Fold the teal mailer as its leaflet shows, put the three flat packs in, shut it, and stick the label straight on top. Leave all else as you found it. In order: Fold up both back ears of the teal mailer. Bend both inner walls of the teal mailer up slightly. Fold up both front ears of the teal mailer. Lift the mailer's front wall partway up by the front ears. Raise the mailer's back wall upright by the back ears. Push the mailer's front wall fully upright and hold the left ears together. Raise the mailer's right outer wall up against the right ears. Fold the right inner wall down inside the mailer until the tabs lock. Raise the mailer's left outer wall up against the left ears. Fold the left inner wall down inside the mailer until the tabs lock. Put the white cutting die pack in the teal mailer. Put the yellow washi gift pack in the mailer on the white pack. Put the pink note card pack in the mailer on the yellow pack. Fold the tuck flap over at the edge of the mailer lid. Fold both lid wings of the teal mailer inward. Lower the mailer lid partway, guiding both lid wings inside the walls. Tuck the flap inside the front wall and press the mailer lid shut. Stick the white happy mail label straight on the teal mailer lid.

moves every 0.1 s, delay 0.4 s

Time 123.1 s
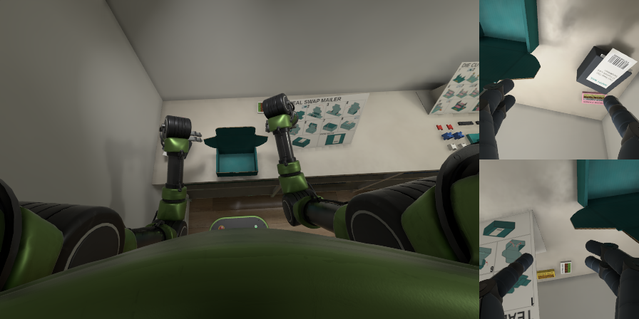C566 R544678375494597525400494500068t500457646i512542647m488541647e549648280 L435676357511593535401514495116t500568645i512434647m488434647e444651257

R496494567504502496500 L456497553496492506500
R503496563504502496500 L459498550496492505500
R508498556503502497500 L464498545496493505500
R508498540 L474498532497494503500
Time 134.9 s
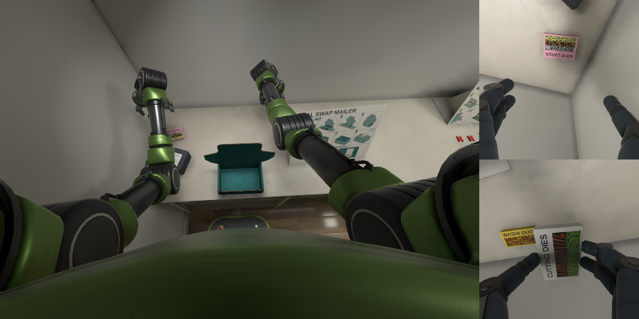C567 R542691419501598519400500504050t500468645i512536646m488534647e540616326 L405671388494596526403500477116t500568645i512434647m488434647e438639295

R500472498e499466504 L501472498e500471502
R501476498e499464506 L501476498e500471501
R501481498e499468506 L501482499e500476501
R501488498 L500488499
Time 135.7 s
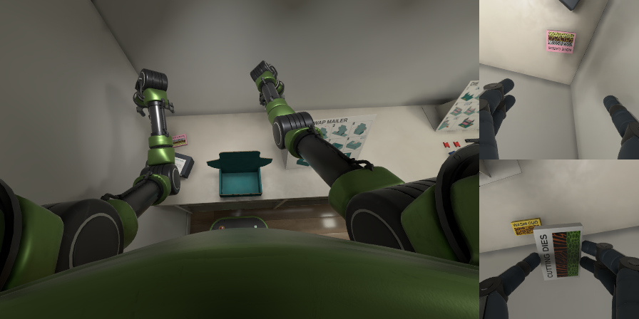C567 R542693419501598519400500504050t500468645i512535646m488534647e540616326 L405673388494596526403500477116t500568645i512434647m488434647e438639294

R499494469501500500500
R498493450502499500500
R497490437503499500500
R497489428503499500500
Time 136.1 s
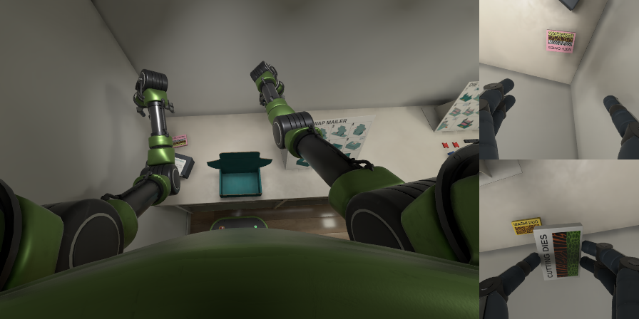C567 R542693418501598519400500504050t500468645i512535646m488534647e540617325 L405673388494596526403500477116t500568645i512434647m488434647e438639294

R497489425503499500500
R499491425502499500500
R502492426502499500500
R508494426502499500500
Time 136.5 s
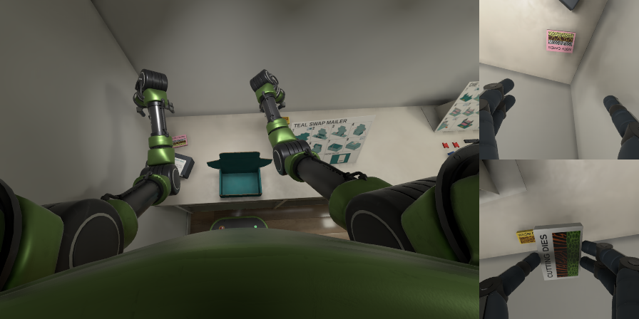C567 R541691404501598521400500504050t500468645i512535646m488534647e542631311 L405673388494596526403500477116t500568645i512434647m488434647e438639294

R513496426502498500500
R517498427503498500500
R519499428
R517502428503499500500
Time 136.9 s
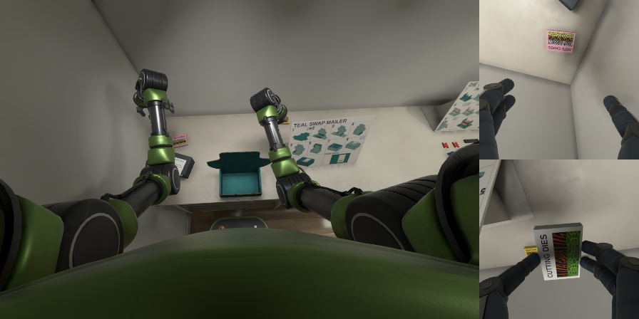C567 R541688378500597525400500502050t500468645i512535646m488534647e547647282 L405673389494596526403500477116t500568645i512434647m488434647e438639295

R513505428503499500500
R504510428503499500500
R495514430503499500500
R481521437503498500500
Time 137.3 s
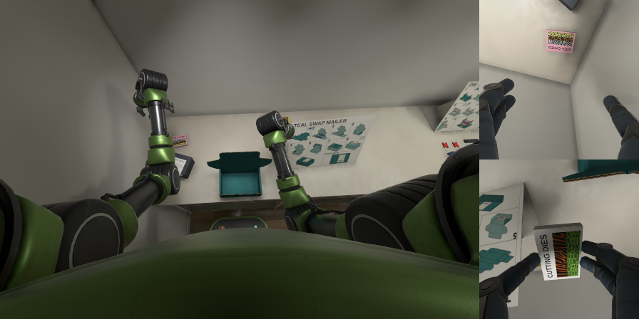C567 R546688355500596528400500501050t500468645i512535646m488534647e553651258 L405672389494596526403500477116t500568645i512434647m488434647e438639295

R469527446503498500500
R457532460503498500500
R448535472503498500500
R441537483
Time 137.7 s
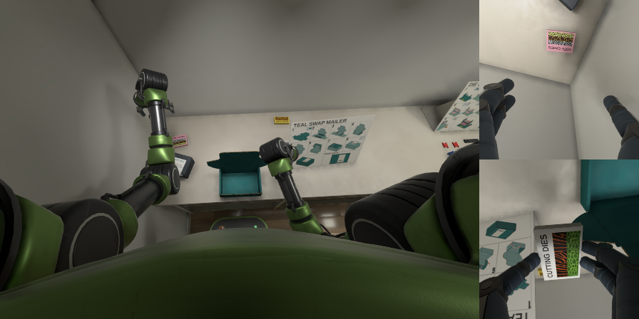C566 R545692333500595532400500499050t500468645i512535646m488534647e563649237 L405672389494596526403500477116t500568645i512434647m488434647e438639295

R438537490503498501500
R436538496
R437539500503498501500
R445544501500499501500
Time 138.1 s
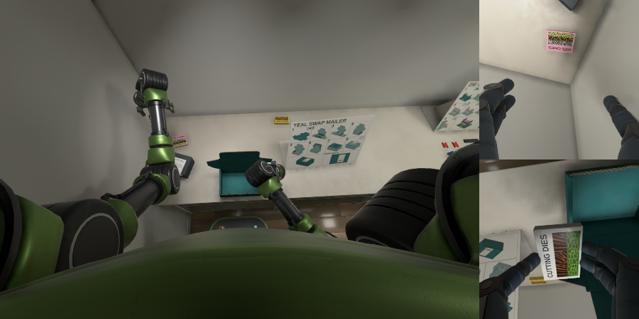C566 R530703323500594535400501497050t500468645i512535646m488534647e570648238 L405672389494596526403500477116t500568645i512434647m488434647e437639296

R456550501497499501500
R469554501493499501500
R480555500492499500500
R489548500492500500500
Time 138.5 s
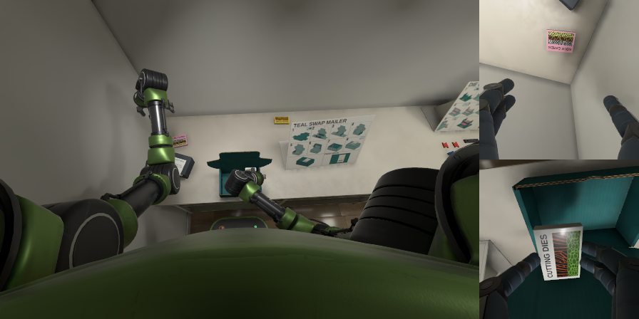C567 R510716322499592538400501496050t500468645i512535646m488534647e562651249 L405673389494596526403500477116t500568645i512434647m488434647e438639295

R495538499494500500500
R498530499495500500500
R500525499496500501500
R500517499
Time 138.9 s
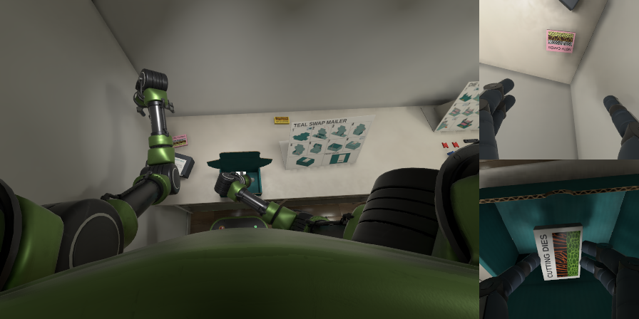C567 R502733322499595531400500495050t500468645i512535646m488534647e551651257 L405673389494596526403500477116t500568645i512434647m488434647e438639295

hold
hold
R501500499
hold
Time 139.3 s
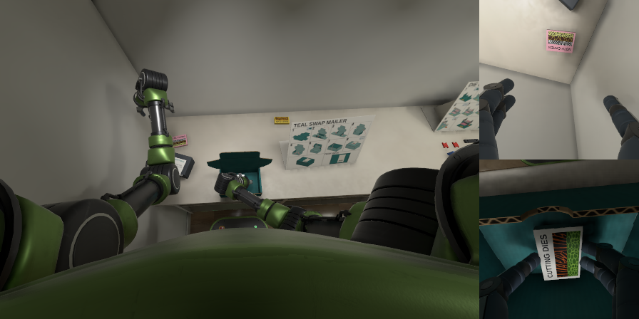C567 R501743322499596526400500495050t500468645i512535646m488534647e547651261 L405673389494596526403500477116t500568645i512434647m488434647e438639295

hold
Rt500504499i500497499m500495499
Rt500501500i500499500m500502501 L501499499
Rt500498500i500501500m500505501
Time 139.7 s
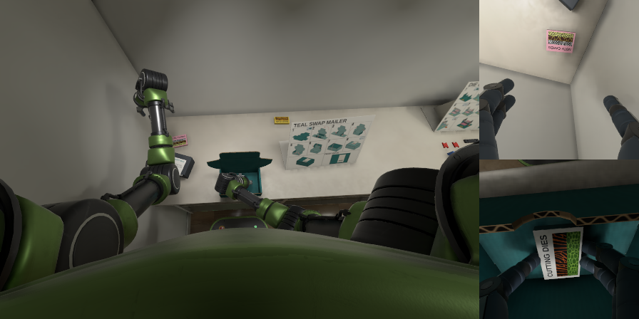C567 R501743322498597526400499495050t500468645i512535646m488534647e546651261 L405673389494596526403500477116t500568645i512434647m488434647e438639295

Rt500497500i500502500m500506501
Rt500496500i500503500m500507501
Rt500496500i500504500m500506500
Rt500495500i500501500m500503500
hold
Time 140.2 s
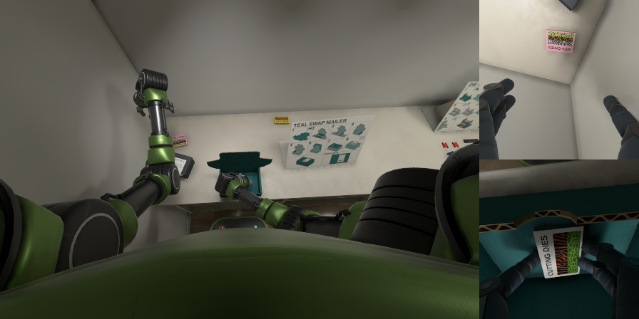C567 R501743322498597526400499495051t500467645i512537647m488533646e547651261 L405673389494596526403500477116t500568645i512434647m488434647e438639295

hold
hold
hold
hold
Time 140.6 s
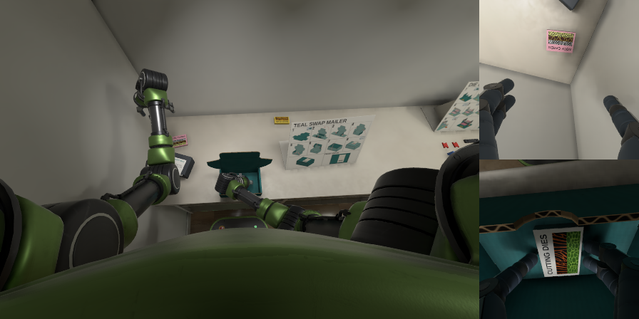C567 R501743322498597526400500495061t500462645i512540647m488539647e547651261 L405673389494596526403500477116t500568645i512434647m488434647e438639295

R501485498503500500500
R502469497505500500500
R504451495509500500500
R508440494510501500500t500496500i500504500m500504500
R520440494509501501500t500487500i500512500m500513500
R534445495506501502500t500479500i500520500m500520500
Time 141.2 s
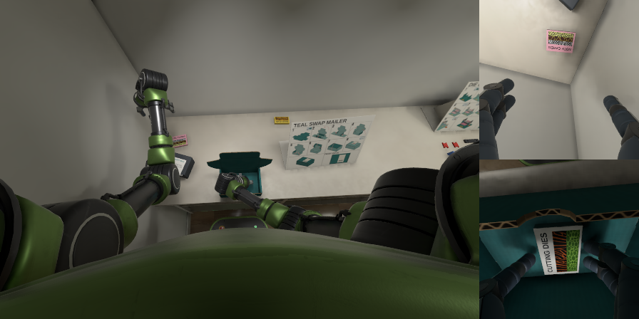C567 R501740322498596528400500495062t500460645i512539647m488539647e549651259 L405673389494596526403500477116t500568645i512434647m488434647e438639295

R549454497503501502500t500481500i500519500m500519500
R558461499501501502500
R562465500499501502500
R563466501499501502500
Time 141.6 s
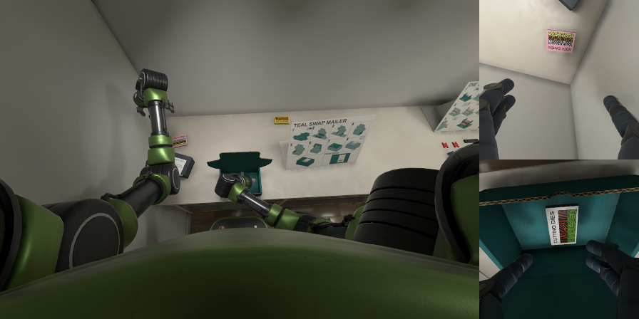C567 R506721321498593537400499496083t500449646i512549647m488550647e559651252 L405673389494596526403501477116t500568645i512434647m488434647e438639295

R562464503499501502500
R561463506
R558461510500501501500
R554459515500501501500
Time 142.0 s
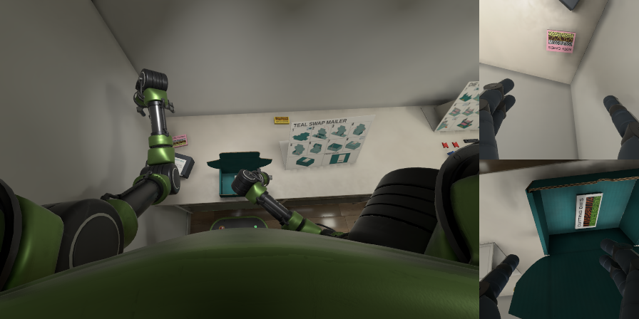C567 R524709321495593536400496497107t500438646i512561647m488561647e570649239 L405672389494596526403500477116t500568645i512434647m488434647e438639295

R545458526
R533458537501501501500
R519460549
R508462556
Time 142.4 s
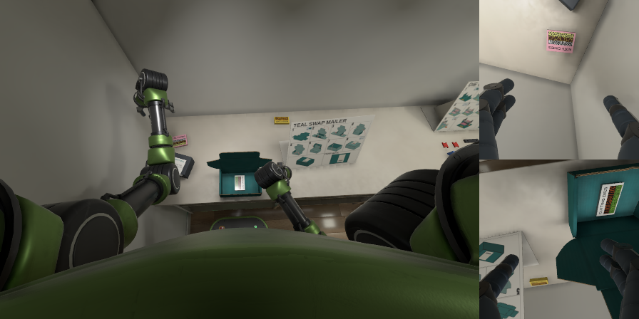C566 R543697324493593535400494497107t500437646i512562647m488561647e569646227 L405672389494596526403500477116t500568645i512434647m488434647e438639295

R500467561
R496470563
R494473564501501500500
R494475565
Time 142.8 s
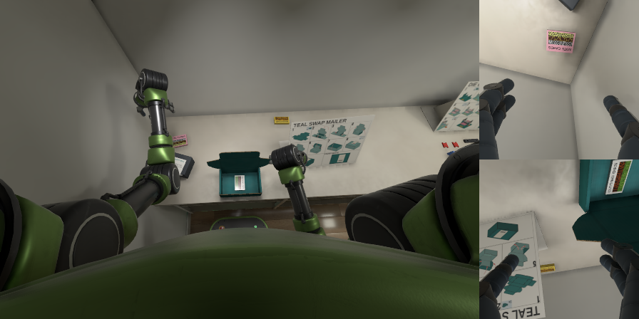C566 R551686336492593536400492498107t500437645i512562647m488561647e561648231 L405672389494596526403500477116t500568645i512434647m488434647e438639296

R494477565501501499500
R496479566
R502484567502500499500
R510489567502501498500
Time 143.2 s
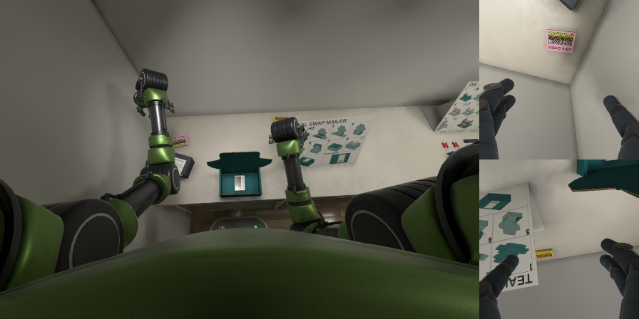C567 R550676359492593536400492499107t500437646i512562647m488561647e554651258 L405672389494596526403500477116t500568645i512434647m488434647e438639295

R518494567502501498500
R524498565502501498500
R528501564502501498500
R529502564502501497500
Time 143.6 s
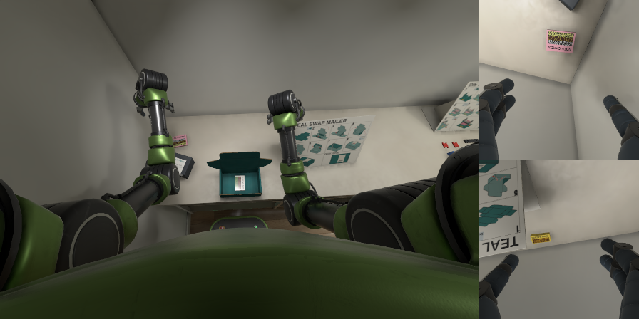C567 R550670380494593537400494499107t500437646i512562647m488561647e550648280 L405673389494596526403500477116t500568645i512434647m488434647e438639295

R529503564502501497500
R529503563502501497500
R526503555
R522502545501500498500
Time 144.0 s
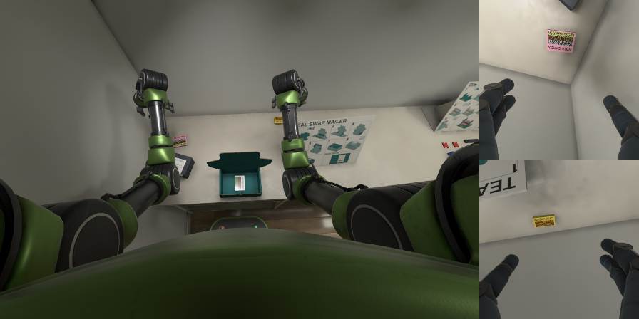C567 R558670402497592538400496500107t500437646i512562647m488561647e550641297 L405672389494596526403500477116t500568645i512434647m488434647e438639294

R514501529
R508500514501500499500
hold
hold
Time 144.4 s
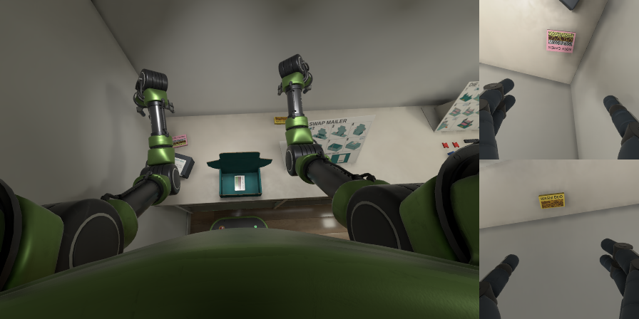C567 R566671419499592539400499501107t500437645i512562647m488561647e552633310 L405673388494596526403500477116t500568645i512434647m488434647e438639294

hold
hold
hold
hold
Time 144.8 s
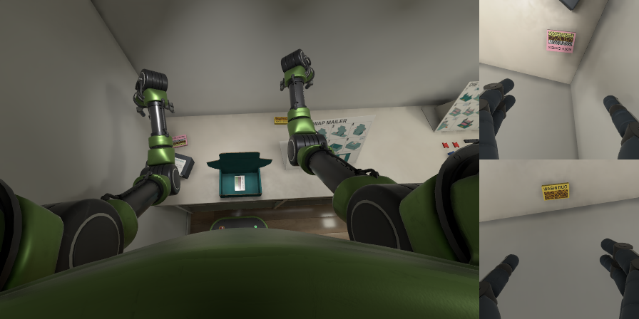C567 R568672425500592539400500501107t500437645i512562647m488561647e553628316 L405672388494596526403500477116t500568645i512434647m488434647e438639294

R499499499
hold
hold
hold
R500499498
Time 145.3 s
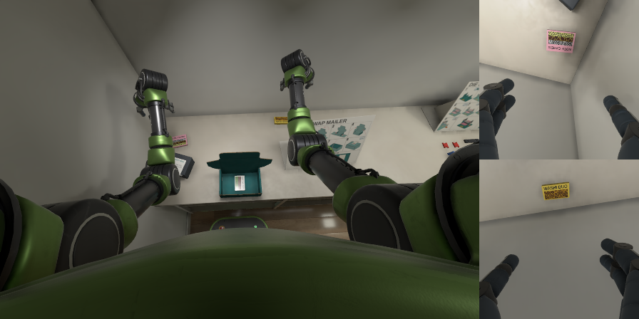C567 R568672425500592540400500501107t500437645i512562647m488561647e553628316 L405672388494596526403500477116t500568645i512434647m488434647e438639294

R500502498 L500502499
R500506498e500506502 L500507499e500506502
R500513499e500512502 L500513499e500513502
R500520499e500520502 L500520498e500521502
R500525499e500524502 L500525499e500525502
R500531499e500526502 L500531499e500527501
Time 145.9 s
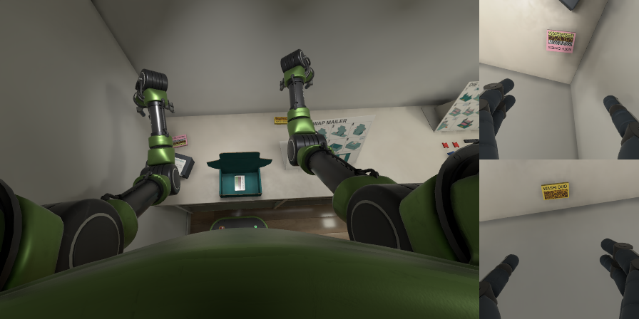C567 R568672425500592540400500501107t500437646i512562647m488561647e553628316 L405673388494596526403500477116t500568645i512434647m488434647e438639294

R500533499e500527501 L500534499e500528501
R500532498e500527502 L501532499e500528501
R500529498e500527502 L501529499e500527502
R500527499e500526502 L500527499e500527502
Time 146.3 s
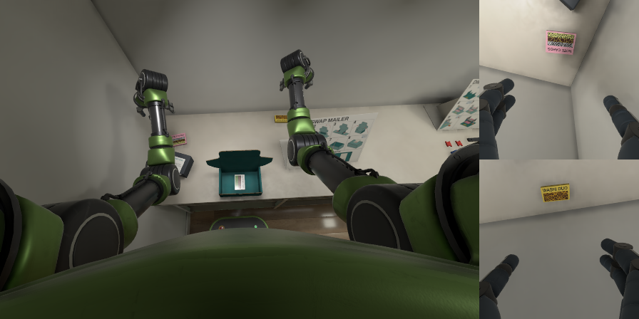C567 R568672425500592540400500501107t500437645i512562647m488561647e553628316 L405673388494596526403500477116t500568645i512434647m488434647e438639294

R500527499e500526502 L500528498e500527502
R501526499e500526502 L500527498e500527502
R501527499e500526502 L500527499e500527502
R501527499e500526502 L500527499e500527502
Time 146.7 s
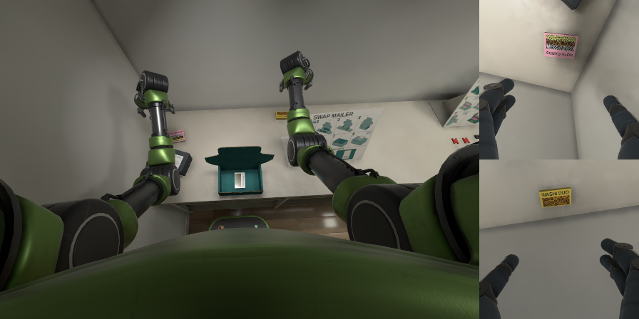C567 R568674425500592540400500501107t500437645i512562647m488561647e553629316 L405674388494596526403500477116t500568645i512434647m488434647e438640294

R500527499e500526502 L500526499e500527502
R500526499e500526502 L500527499e500527502
R500526499e500526502 L500527499e500527502
R500526499e500527502 L500527499e500527502
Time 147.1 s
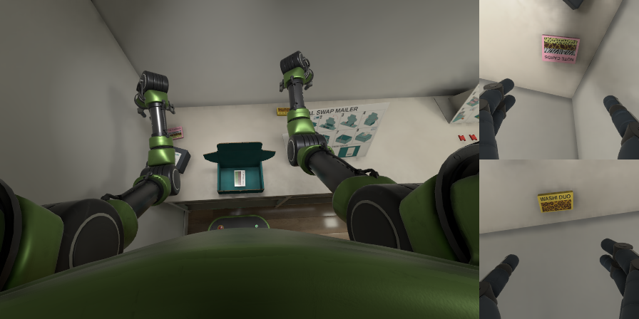C567 R568674425500592540400500501107t500437645i512562647m488561647e553629316 L405674388494596526403500477116t500568645i512434647m488434647e438640294

R500527499e500527502 L500527499e500527502
R500527499e500527502 L500527499e500527502
R500528498e500527502 L500527499e500527502
R500528498e500527502 L500527499e500527502
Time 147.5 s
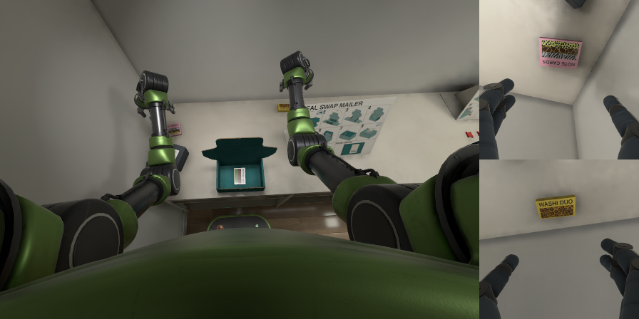C567 R568673425500592540400500501107t500437645i512562647m488561647e553629316 L405674388494596526403500477116t500568645i512434647m488434647e438640294

R500527498e500527502 L500527499e500527502
R500523499e500526502 L500524499e500527503
R500518499e500524502 L501518499e500524503
R500512499e500516502 L501511499e500516503
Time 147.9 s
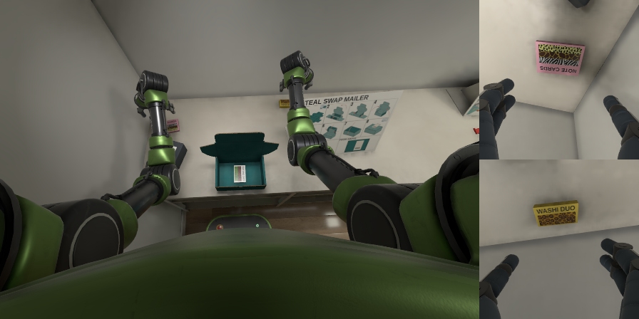C567 R568673425500592540400500501107t500437645i512562647m488561647e553628316 L405674388494596526403500477116t500568645i512434647m488434647e438639294

hold
L500502499
hold
hold
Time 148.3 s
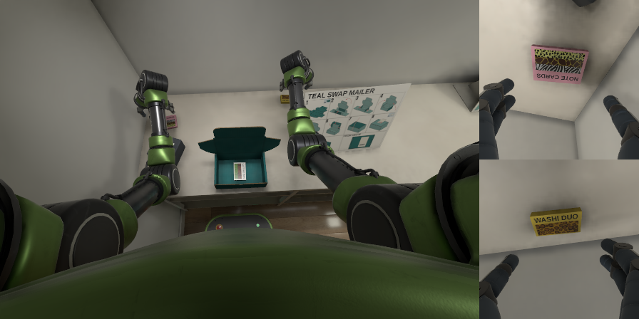C567 R568672425500592540400500501107t500437645i512562647m488561647e553629316 L405673389494596526403500477116t500568645i512434647m488434647e438640294

R501511500497500500500
R501523501493500500500
R501533502490500500500
R501536502490500500500
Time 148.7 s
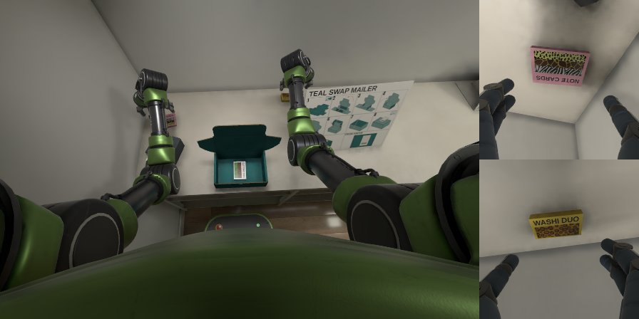C567 R568672425500592540400500501107t500437645i512562647m488561647e553628316 L405672389494596526403500477116t500568645i512434647m488434647e438639295

R501532501493500500500
R501527499
R500523498498500500500
R500521498 L500499498
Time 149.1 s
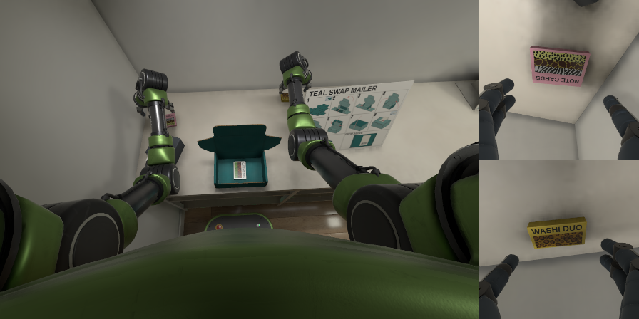C567 R568681426500595531400500501107t500437645i512562647m488561647e553623321 L405673389494596526403500477116t500568645i512434647m488434647e438639295

R500514498
hold
hold
R500501498t500504500i500496500m500497500
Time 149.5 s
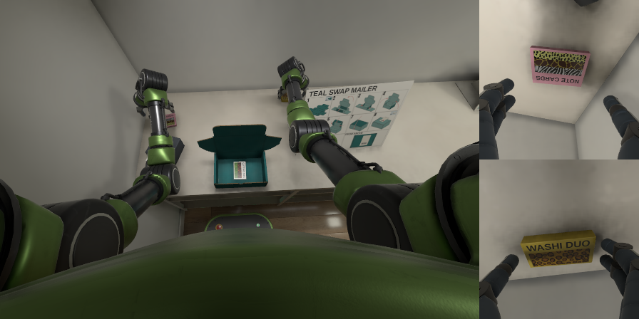C567 R569689426500596528400500501107t500437645i512562647m488561647e553620325 L405672388494596526403500477116t500568645i512434647m488434647e438639294

Rt500505500i500495500
Rt500505500m500497499
Rt500505500i500494500m500496499
Rt500505500i500493501m500496500
Rt500505500m500495500
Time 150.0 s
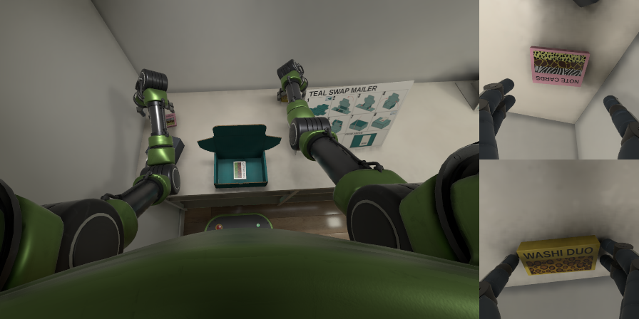C567 R569691426500596528400499501105t500439646i512562646m488560647e553619326 L405673388494596526403500477116t500568645i512434647m488434647e438639295

Rt500505500i500493501m500494500
Rt500500501m500499500
Rt500499500
Ri500493500
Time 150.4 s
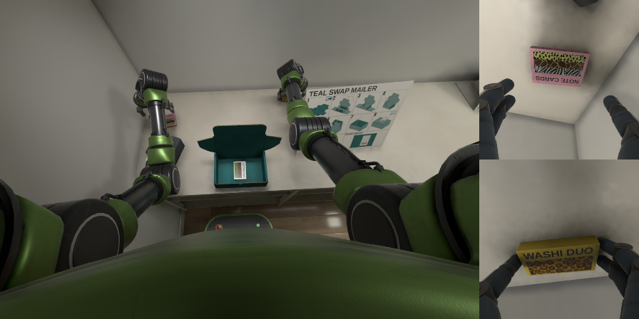C567 R568691426500596528400499501096t500445645i512559646m488556646e553619326 L405673388494596526403500477116t500568645i512434647m488434647e438639295

hold
Ri500493501
Ri500493501
Rt500504500i500495501m500497500
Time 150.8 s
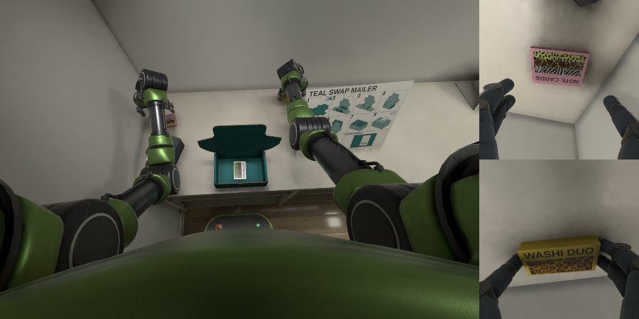C567 R568691426499596528400499501094t500445645i512556646m488556646e553619326 L405673389494596526403500477116t500568645i512434647m488434647e438639295

Rt500508501i500493501m500494501
Rt500511501i500491501m500492501
Ri500490501
Ri500489501m500491500
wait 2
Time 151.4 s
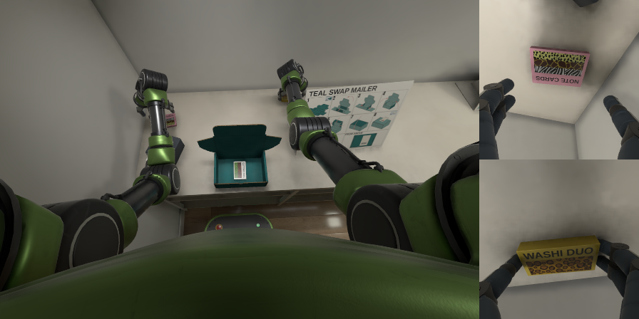C567 R568691426499596528400499501091t500447646i512555646m488555647e553619326 L405673389494596526403500477116t500568645i512434647m488434647e438639295

L501511500497500499500
L501522500493500499500
L501532500490500498500
L501535501490500498500
L502532500492500498500
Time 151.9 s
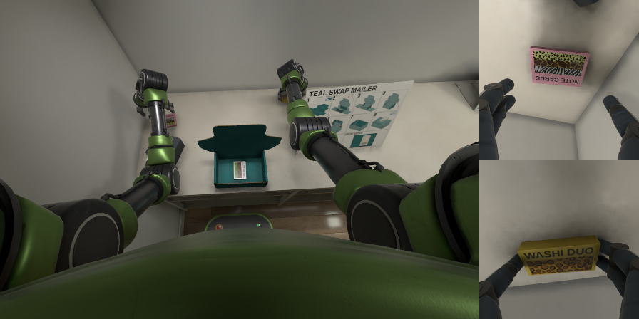C567 R568691426499596528400499501090t500447646i512554646m488554646e553619326 L405673389494597526403500477116t500568645i512434647m488434647e438639295

L501527500
L501523499
L501521499
L500515499
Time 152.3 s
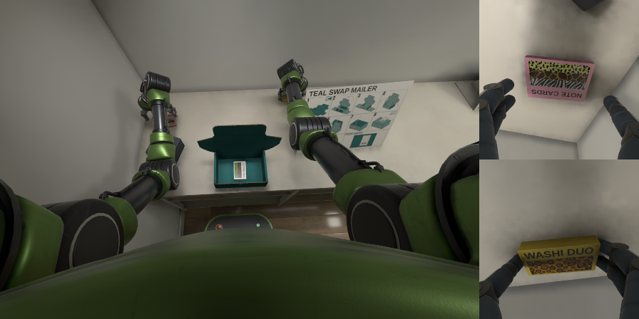C567 R568691426499596527400499501090t500447646i512554646m488554646e553619326 L406684389496599515403500477116t500568645i512434647m488434647e437636299

hold
hold
Lt500495501i500503500m500503500
Lt500494501i500504500m500504500
